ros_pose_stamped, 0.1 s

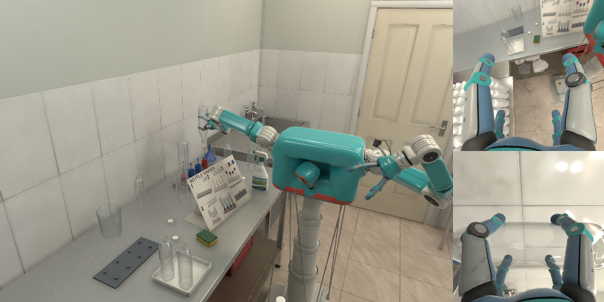R -280 -849 382, -25 -97 0, -68 18 71, 94, tips 0 -55 124, 54 0 124, 0 52 124, -51 0 123. L 455 227 534, 7 -74 -67, -86 -39 34, 126, tips 0 73 123, 73 0 123, 0 -73 123, -73 0 123. Base. Camera 1529 240 1041, -82 -41 -39, -45 89 1
right_pose: {position: {x: -0.2805, y: -0.8487, z: 0.3816}, orientation: {x: 0.612, y: -0.351, z: 0.185, w: 0.684}}
right_gripper: {position: 0.0940}
right_thumb: {thumb_x: 0.0000, thumb_y: -0.0551, thumb_z: 0.1236}
right_index: {index_x: 0.0535, index_y: 0.0000, index_z: 0.1237}
right_middle: {middle_x: 0.0000, middle_y: 0.0524, middle_z: 0.1238}
right_ring: {ring_x: -0.0510, ring_y: 0.0000, ring_z: 0.1230}
left_pose: {position: {x: 0.4553, y: 0.2271, z: 0.5339}, orientation: {x: 0.801, y: -0.437, z: 0.230, w: 0.338}}
left_gripper: {position: 0.1261}
left_thumb: {thumb_x: 0.0000, thumb_y: 0.0727, thumb_z: 0.1231}
left_index: {index_x: 0.0728, index_y: 0.0000, index_z: 0.1231}
left_middle: {middle_x: 0.0000, middle_y: -0.0728, middle_z: 0.1231}
left_ring: {ring_x: -0.0728, ring_y: 0.0000, ring_z: 0.1231}
base: {forward: 0.0000, left: 0.0000, turn_left: 0.000}

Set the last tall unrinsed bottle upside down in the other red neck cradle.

right_pose: {position: {x: -0.2800, y: -0.8488, z: 0.3697}, orientation: {x: 0.613, y: -0.351, z: 0.185, w: 0.683}}
right_gripper: {position: 0.0792}
right_thumb: {thumb_x: 0.0000, thumb_y: -0.0474, thumb_z: 0.1244}
right_index: {index_x: 0.0417, index_y: -0.0030, index_z: 0.1237}
right_middle: {middle_x: 0.0000, middle_y: 0.0423, middle_z: 0.1243}
right_ring: {ring_x: -0.0381, ring_y: -0.0030, ring_z: 0.1221}
left_pose: {position: {x: 0.4556, y: 0.2274, z: 0.5338}, orientation: {x: 0.801, y: -0.437, z: 0.230, w: 0.338}}
